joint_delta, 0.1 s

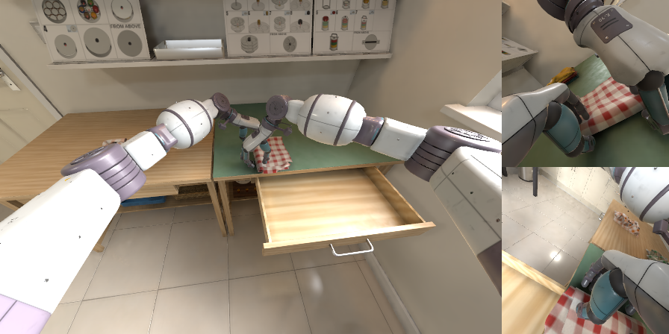R joints 104 41 -79 90 96 -69 -44, 755 -123 809, -2 -17 -99, 3 98 -17, 36, tips 21 30 153, 30 86 155, 6 86 154. L joints 103 12 -74 52 108 -59 -60, 896 -127 809, 2 -18 -98, -6 98 -18, 37, tips 22 -29 153, 30 -86 155, 6 -87 155. Torso joints 372. Base. Head -9 46. Camera 235 -12 1323, 69 -10 -72, -15 -99 0

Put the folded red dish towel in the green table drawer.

R498500500499499501499500t500500500i500500500m500500500 L499499501498500500498500t500499500i500500500m500500500 B500500500 E499500
